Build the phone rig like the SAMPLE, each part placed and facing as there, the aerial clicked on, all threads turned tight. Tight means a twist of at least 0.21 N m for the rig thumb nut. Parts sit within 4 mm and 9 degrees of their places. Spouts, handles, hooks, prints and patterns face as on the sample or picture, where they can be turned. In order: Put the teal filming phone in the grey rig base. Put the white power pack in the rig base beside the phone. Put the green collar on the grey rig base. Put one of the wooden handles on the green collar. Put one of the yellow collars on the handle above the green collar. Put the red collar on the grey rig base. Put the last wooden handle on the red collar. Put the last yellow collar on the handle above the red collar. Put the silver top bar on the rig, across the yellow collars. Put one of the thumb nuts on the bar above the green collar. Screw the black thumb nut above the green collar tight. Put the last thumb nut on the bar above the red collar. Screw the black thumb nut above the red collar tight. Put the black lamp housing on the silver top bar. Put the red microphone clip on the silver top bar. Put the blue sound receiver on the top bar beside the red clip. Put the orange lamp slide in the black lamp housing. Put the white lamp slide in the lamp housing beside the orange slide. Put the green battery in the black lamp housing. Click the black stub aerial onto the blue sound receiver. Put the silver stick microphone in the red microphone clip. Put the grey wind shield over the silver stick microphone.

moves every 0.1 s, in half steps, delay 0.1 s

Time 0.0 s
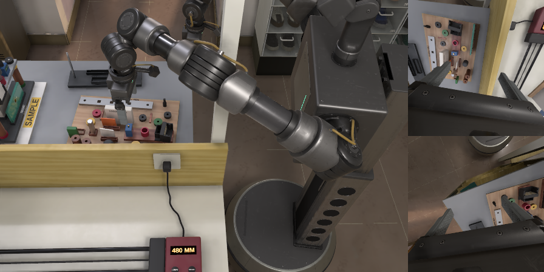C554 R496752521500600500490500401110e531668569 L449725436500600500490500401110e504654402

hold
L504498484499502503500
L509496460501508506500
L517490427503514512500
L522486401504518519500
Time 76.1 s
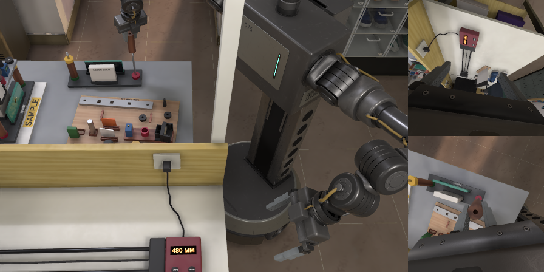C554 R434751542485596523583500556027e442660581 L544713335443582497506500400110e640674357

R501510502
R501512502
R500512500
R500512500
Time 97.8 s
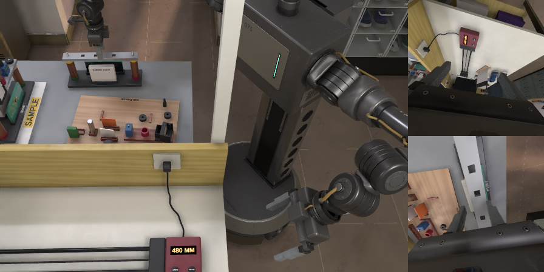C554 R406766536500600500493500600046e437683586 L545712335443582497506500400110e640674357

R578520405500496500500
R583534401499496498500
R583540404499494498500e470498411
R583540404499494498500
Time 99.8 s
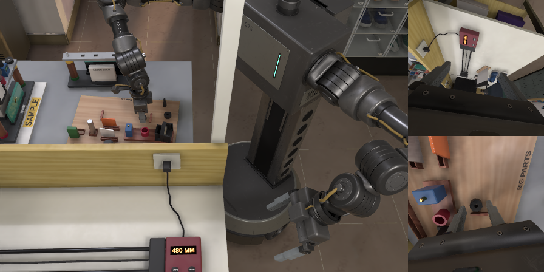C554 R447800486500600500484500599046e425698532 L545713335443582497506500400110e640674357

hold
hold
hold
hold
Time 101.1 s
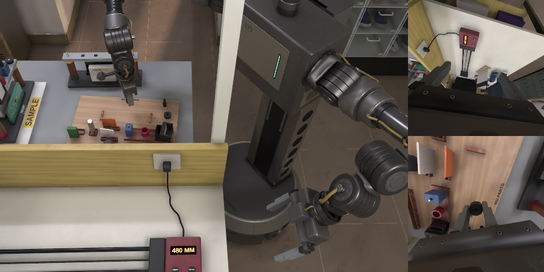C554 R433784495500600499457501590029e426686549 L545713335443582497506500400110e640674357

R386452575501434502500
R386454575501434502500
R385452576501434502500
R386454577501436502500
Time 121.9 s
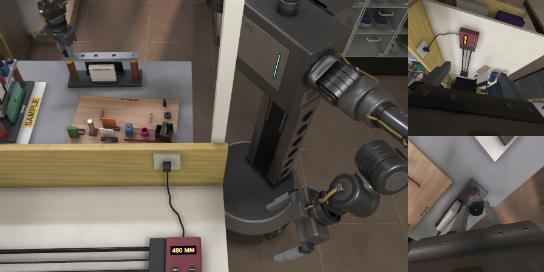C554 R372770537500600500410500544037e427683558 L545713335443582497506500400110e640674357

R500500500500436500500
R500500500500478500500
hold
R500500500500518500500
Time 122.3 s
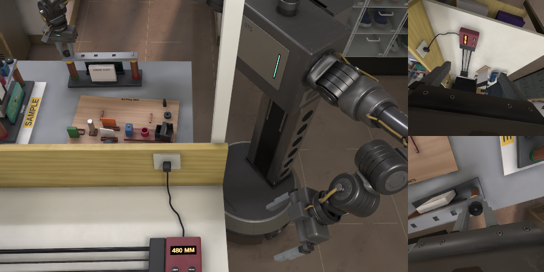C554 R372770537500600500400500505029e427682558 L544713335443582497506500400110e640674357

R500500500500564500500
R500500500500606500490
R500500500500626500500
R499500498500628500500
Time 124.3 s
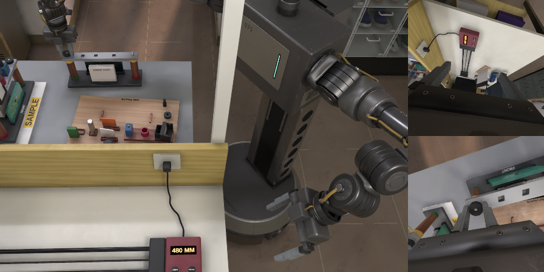C554 R372770537500600500599500489029e427688559 L545713335443582497506500400110e640674357

R501500502500630500500e500498500
R501500502500630500500e501496502
R501500502500628500500
R501500502500628500500e500500500
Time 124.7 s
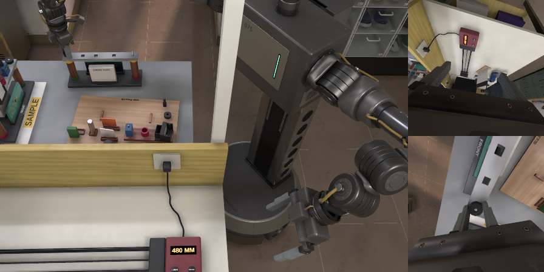C554 R371770537500600500553500415029e427688559 L545713335443582497506500400110e640674357

R501500502500628500500
R503500501500610500500
R503500501500566500500
hold
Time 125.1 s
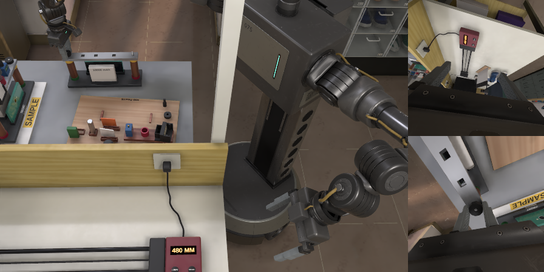C554 R371770537500600500475500403029e427689559 L544713335443582497506500400110e640674357

hold
hold
R500498500500500500500
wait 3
R500498500500500500510
R500498500500500500507
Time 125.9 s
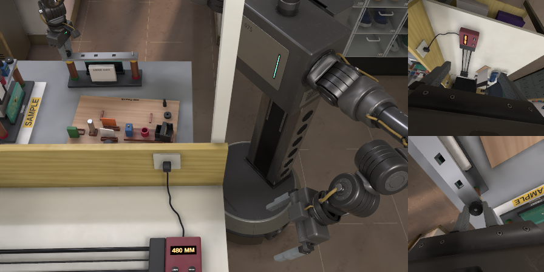C554 R371770537500600500471500404029e427689559 L544713335443582497506500400110e640674357

hold
hold
R502500499500488500500
R502502499500444500500e502482499
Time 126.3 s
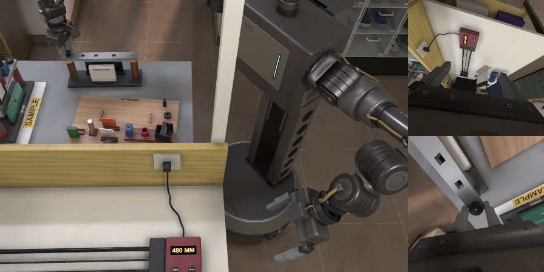C554 R371770537500600500471500404036e427689559 L545713335443582497506500400110e640674357

R501502502500400500500
R501500502500376500500
R503500501500372500500
R500500500500372500500
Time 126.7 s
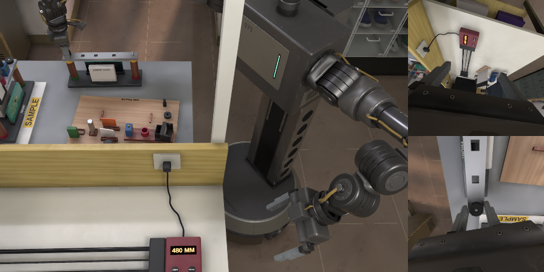C554 R372770537500600500539500408036e427686559 L545713335443582497506500400110e640674357

R500500500500372500500
R500500500500370500500e500494496
R500500500500372500500
R500500500501372502500e499500498
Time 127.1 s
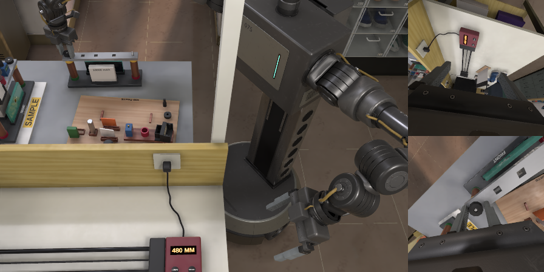C554 R372770537500600499596500472036e427684559 L545713335443582497506500400110e640674357

R500500500501370502500
R500500500500370500500e500504500
R500500500500370500500
R500500500500372500500e500502500
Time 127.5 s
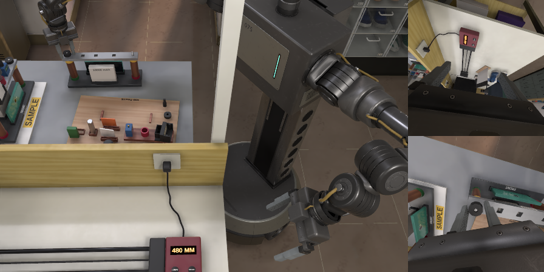C554 R372770537500600500581500558036e427684558 L545713335443582497506500400110e640674357

R500498500500372500500e500502500
R501500502500372500500
R501500502500372500500e500498500
R500498500500372500500e500504504
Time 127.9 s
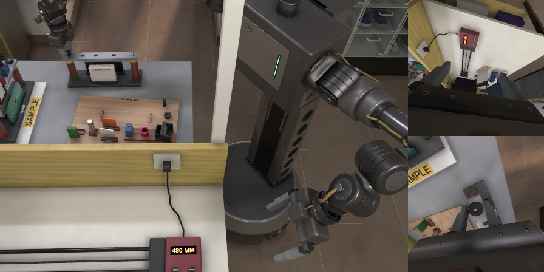C554 R372770537500600500505500600036e427684558 L545713335443582497506500400110e640674357

R500500500500370500500
R498500501500370500500e501500502
R500500500500372500500
R500500500500374500500e501500502
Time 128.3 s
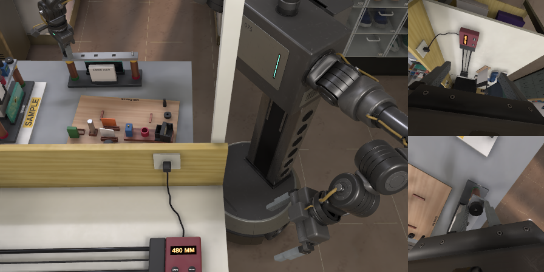C554 R372770537500600500425500566036e427684558 L545713335443582497506500400110e640674357

R500500500500382500487
R500500500500426500500e500506504
R500498500500470500500
hold
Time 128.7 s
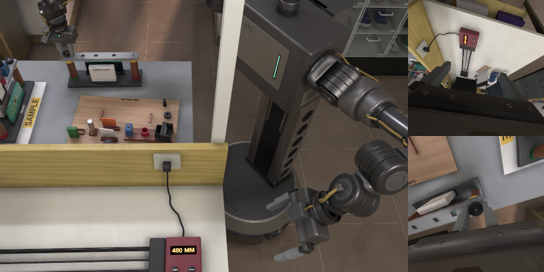C554 R372770537500600500400500506029e427683558 L544713335443582497506500400110e640674357

R500498500500512500500
R500498500500556500500
R500498500498600501490
R500498500498624501500
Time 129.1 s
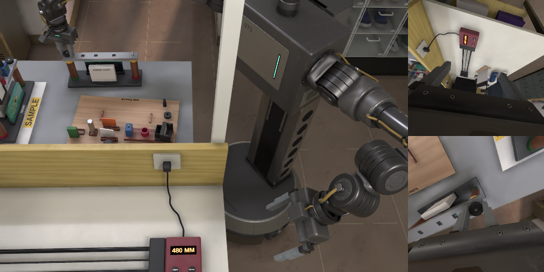C554 R372770537500600500404500529029e427685558 L544713335443582497506500400110e640674357

R500498500500628500500
R500498500500628500500e498510497
R499498498500630500500
R499498498500628500500e501498502
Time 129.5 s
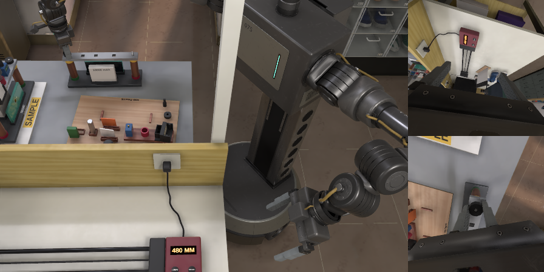C554 R372771537500600500463500593029e427688559 L545713335443582497506500400110e640674357

R500498500500628500500
R500498500500628500500e501496502
R500498500500622500500e501494502
R498498501500592500500
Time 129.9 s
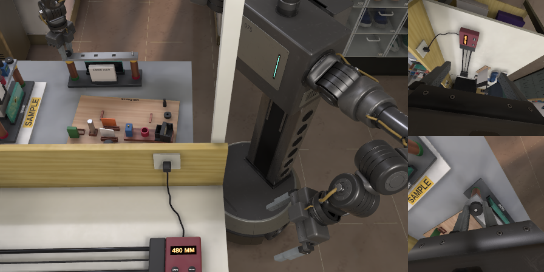C554 R372771537500600500549500587029e427688559 L544713335443582497506500400110e640674357

R498498501500562500500
R500498500500546500500
R500498500500544500500
R500498500500542500500e501494502
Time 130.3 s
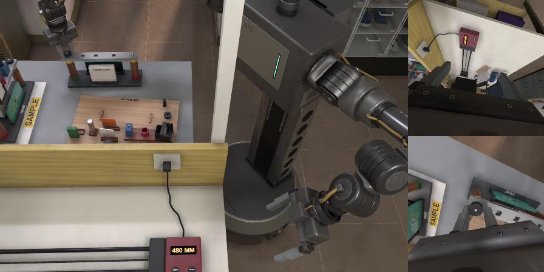C554 R372771537500600500582500557029e427689559 L545713335443582497506500400110e640674357

R500498500500548500500
R500498500500578500500e501496502
R501498502500608500500e500500500
R501498502500626500500e501494502
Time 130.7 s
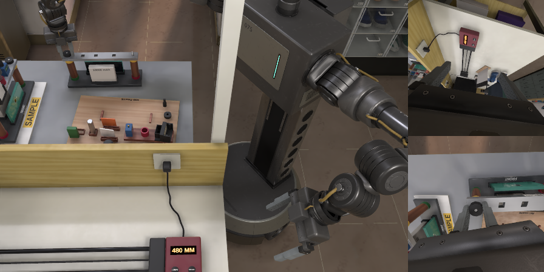C554 R372771537500600500599500515029e427688559 L544713335443582497506500400110e640674357

R501498502500620500500
R501498502500592500500
R501498502500564500500e500498500
R501498502500546500500
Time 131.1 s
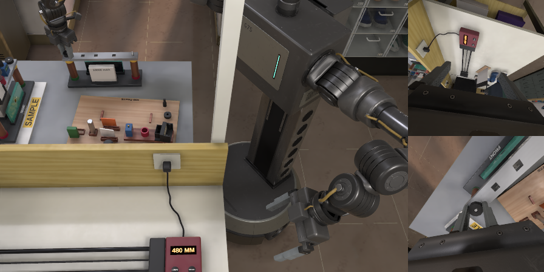C554 R371771537500600500583500445029e427689559 L544713335443582497506500400110e640674357

R501498502500542500500
R501498502500542500500
R501498502500550500500e500494496
R501498502500580500500
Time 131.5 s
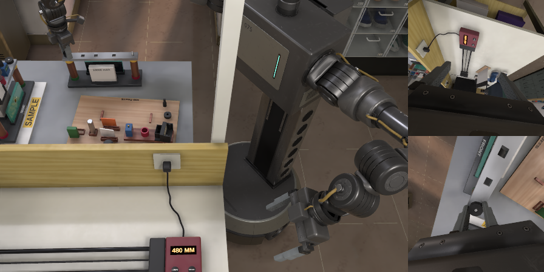C554 R371771537500600500562500422029e427689559 L544713335443582497506500400110e640674357

R501498502500608500500e500494496
R501498502500626500500
R503498501500618500500e500498500
R502498499500574500500
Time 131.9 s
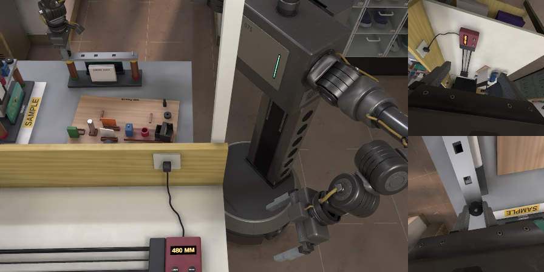C554 R371771537500600500493500400029e427688559 L544713335443582497506500400110e640674357

R502498499500528500500
hold
hold
R503498501500500500510
R503498501500500500507
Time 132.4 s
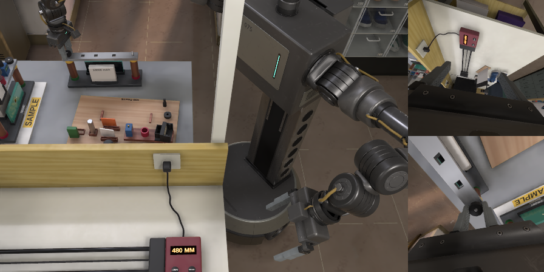C554 R371771537500600500471500404029e427688559 L544713335443582497506500400110e640674357

hold
hold
R500500500500488500500
R497502499500446500500
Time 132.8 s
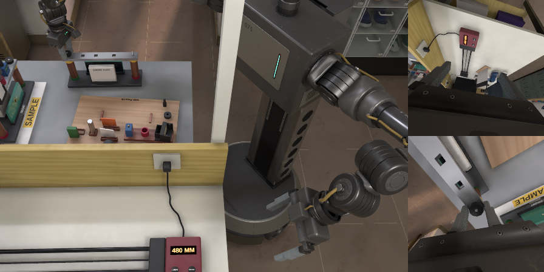C554 R372770537500600500471500404036e427688559 L545713335443582497506500400110e640674357

R500500500500402500500e500482493
R500500500500378500500
R502498499500374500500
R500498500500374500500
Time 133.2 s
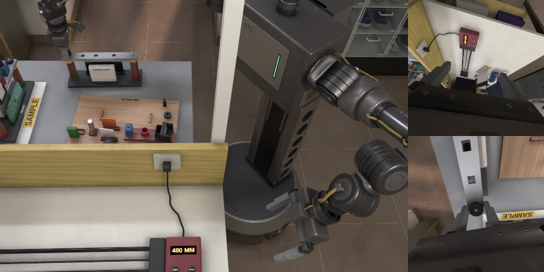C554 R372771537500600500527500404036e427686559 L544713335443582497506500400110e640674357

R500500500500374500500
R498500501500374500500e501498502
R500500500500374500500
R501500502500374500500e500500500
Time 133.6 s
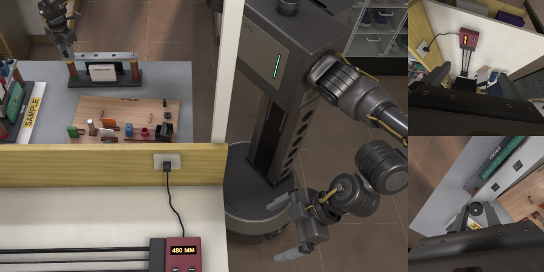C554 R372771537500600500591500459036e427684558 L545713335443582497506500400110e640674357

R500500500500374500500e501502502
R500500500500374500500e500508504
R500500500500374500500
R501500502500374500500e500498500
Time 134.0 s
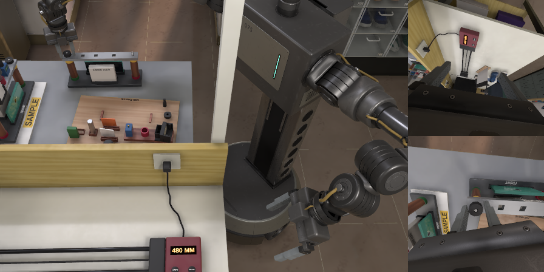C554 R372771537500600500589500545036e427684558 L545713335443582497506500400110e640674357

R500500500500374500500
R500500500500374500500e500502500
R500498500500374500500
R500500500500374500500e500506504
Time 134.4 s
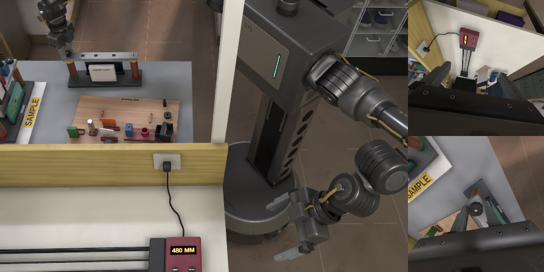C554 R372771537500600500522500598036e427684558 L545713335443582497506500400110e640674357

R500500500498374501500
R501500502500374500500e500504504
R500498500500374500500
R500500500500374500500e500502500
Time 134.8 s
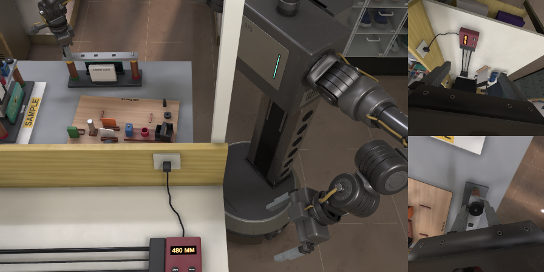C554 R372771537500600500439500579036e427684559 L544713335443582497506500400110e640674357

R500500500500386500487
R500500500500428500500
hold
R500498500500494500500
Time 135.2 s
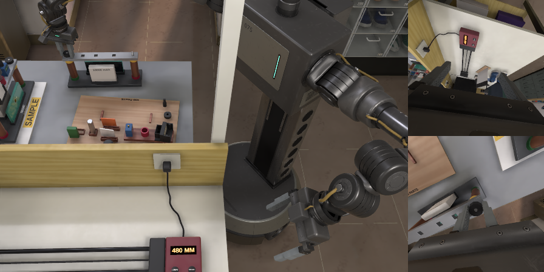C554 R372771537500600500401500517029e427683558 L544713335443582497506500400110e640674357

R500498500500510500500
R500498500500552500500
R500498500500596500490
R500498500498618501500
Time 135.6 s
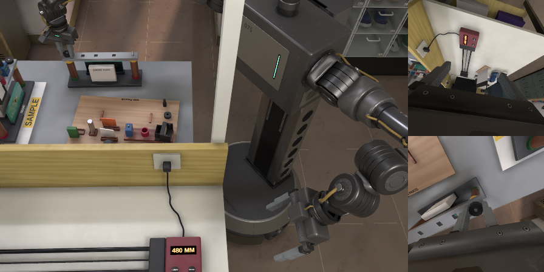C554 R372771537500600500404500528029e427684558 L544713335443582497506500400110e640674357

R500498500498622501500
R499498498500622500500
R500498500500622500500e498508497
R499498498500622500500
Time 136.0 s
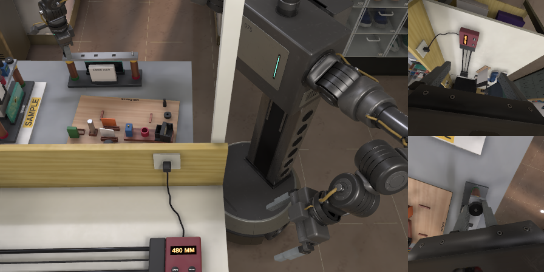C554 R372771537500600500457500590029e427688559 L545713335443582497506500400110e640674357

R500498500500622500500e500500500
R500498500500620500500e501496502
R498498501500622500500
R498498501500622500500e501498502
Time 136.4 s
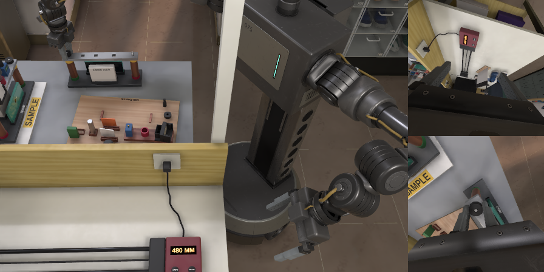C554 R372771537500600500539500592029e427688559 L545713335443582497506500400110e640674357

R498498501500624500500
R498500501500622500500e501496502
R500500500500622500500
R501500502500622500500e500496500
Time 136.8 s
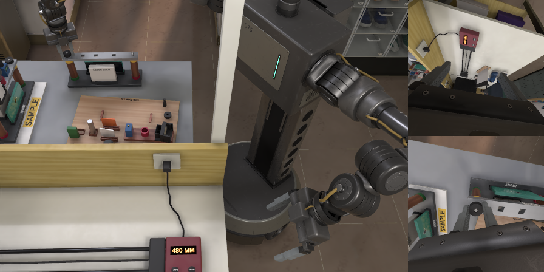C554 R372771537500600500595500531029e427689559 L545713335443582497506500400110e640674357

R501500502500622500500
R501500502500622500500e500498500
R501500502500624500500e500494496
R500500500500496500500e500500500
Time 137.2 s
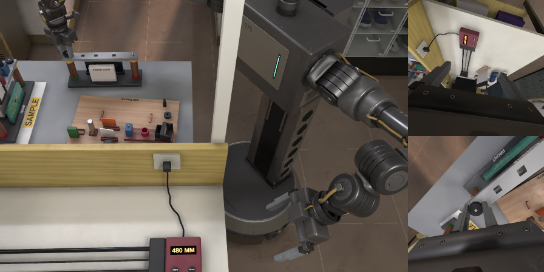C554 R371771537500600500586500449029e427689559 L544713335443582497506500400110e640674357

hold
hold
hold
R501500502500500500493
